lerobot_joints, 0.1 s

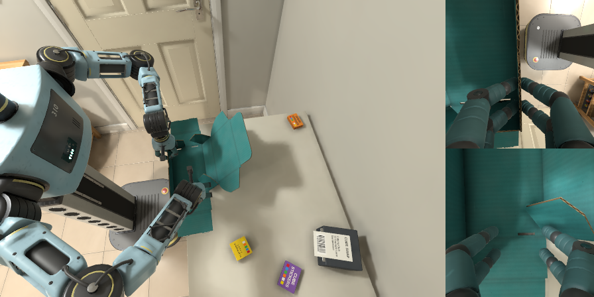R joints 92 43 -121 104 97 -45 53, 433 -113 838, -1 33 -94, 100 2 -1, 58, tips 18 -37 131, 19 38 131, -19 37 131, -19 -37 131. L joints 56 32 -80 117 65 -95 82, 330 60 862, -9 0 -100, -100 0 9, 0, tips 19 5 130, 19 -7 130, -19 -6 130, -19 7 130. Torso joints 717. Base. Camera 546 -388 1659, 1 48 -88, 99 -13 -6
{"right_j1.pos": 92.0, "right_j2.pos": 43.3, "right_j3.pos": -121.2, "right_j4.pos": 104.4, "right_j5.pos": 96.9, "right_j6.pos": -44.5, "right_j7.pos": 53.3, "right_grip.pos": 52, "right_thumb_x.pos": 18.3, "right_thumb_y.pos": -36.9, "right_thumb_z.pos": 131.5, "right_index_x.pos": 18.6, "right_index_y.pos": 37.8, "right_index_z.pos": 130.7, "right_middle_x.pos": -18.6, "right_middle_y.pos": 36.7, "right_middle_z.pos": 131.1, "right_ring_x.pos": -18.6, "right_ring_y.pos": -36.6, "right_ring_z.pos": 130.7, "left_j1.pos": 56.2, "left_j2.pos": 32.0, "left_j3.pos": -80.4, "left_j4.pos": 117.1, "left_j5.pos": 65.4, "left_j6.pos": -95.4, "left_j7.pos": 82.2, "left_grip.pos": 0, "left_thumb_x.pos": 18.7, "left_thumb_y.pos": 5.4, "left_thumb_z.pos": 130.1, "left_index_x.pos": 18.6, "left_index_y.pos": -7.1, "left_index_z.pos": 130.5, "left_middle_x.pos": -18.6, "left_middle_y.pos": -5.9, "left_middle_z.pos": 129.9, "left_ring_x.pos": -18.6, "left_ring_y.pos": 6.7, "left_ring_z.pos": 130.2, "t1.pos": 716.9, "forward.pos": 0.0, "left.pos": 0.0, "turn_left.pos": 0.0}

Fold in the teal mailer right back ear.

{"right_j1.pos": 93.3, "right_j2.pos": 26.2, "right_j3.pos": -122.7, "right_j4.pos": 96.7, "right_j5.pos": 92.7, "right_j6.pos": -52.0, "right_j7.pos": 67.1, "right_grip.pos": 50, "right_thumb_x.pos": 18.3, "right_thumb_y.pos": -36.8, "right_thumb_z.pos": 131.5, "right_index_x.pos": 18.6, "right_index_y.pos": 35.5, "right_index_z.pos": 131.7, "right_middle_x.pos": -18.6, "right_middle_y.pos": 36.4, "right_middle_z.pos": 131.1, "right_ring_x.pos": -18.6, "right_ring_y.pos": -36.9, "right_ring_z.pos": 131.3, "left_j1.pos": 56.2, "left_j2.pos": 31.9, "left_j3.pos": -80.4, "left_j4.pos": 117.1, "left_j5.pos": 65.5, "left_j6.pos": -95.5, "left_j7.pos": 82.0, "left_grip.pos": 0, "left_thumb_x.pos": 18.7, "left_thumb_y.pos": -15.3, "left_thumb_z.pos": 118.1, "left_index_x.pos": 18.6, "left_index_y.pos": 24.1, "left_index_z.pos": 109.0, "left_middle_x.pos": -18.6, "left_middle_y.pos": 22.1, "left_middle_z.pos": 110.9, "left_ring_x.pos": -18.6, "left_ring_y.pos": -23.7, "left_ring_z.pos": 110.2, "t1.pos": 715.8, "forward.pos": 0.2, "left.pos": 0.0, "turn_left.pos": 0.0}
